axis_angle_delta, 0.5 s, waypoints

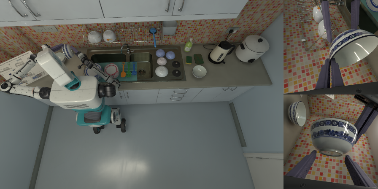R 561 168 282, 72 70 0, 0 0 100, 86. L 563 249 353, 78 -54 -30, -23 19 -95, 5. Base. Camera -401 -489 1350, 39 0 -92, -4 -100 -2

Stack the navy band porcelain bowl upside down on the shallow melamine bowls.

right position: -0.1 0.4 0.0; gripper: 4.6
left position: -0.1 0.0 0.1; rotation: -0.84 -0.55 0.00 0.7; gripper: 0.0
